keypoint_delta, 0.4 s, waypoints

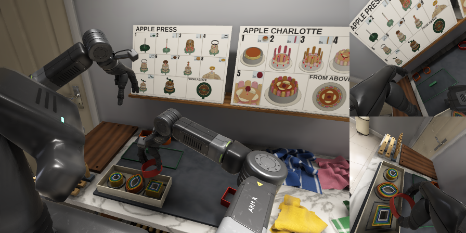R -99 537 611, 9 99 -8, -76 12 64, 60, tips 15 9 124, 24 85 125, 6 85 125, -10 42 56, -22 41 52. L -178 300 716, 0 100 0, -30 0 -95, 96, tips 15 12 123, 23 -106 124, 6 -106 125, -10 -40 66, -21 -39 60. Base. Camera 1505, -1 48 88, 100 2 0

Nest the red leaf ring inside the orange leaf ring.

R440507479506500531509499479t500518498i500491499m500491499r500501499l500501500 L500500500499499500499499500t500500500i500500500r500500500l500500500 B500500500
